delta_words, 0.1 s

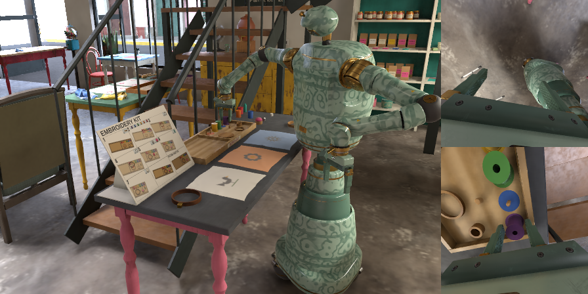R 20 635 2206, 0 100 1, -89 0 45, 44. L 418 629 1296, 0 100 0, -37 0 93, 110. Base. Camera 1520, -1 35 94, 100 2 0

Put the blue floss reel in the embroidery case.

R up 5 L right 0 B500500500
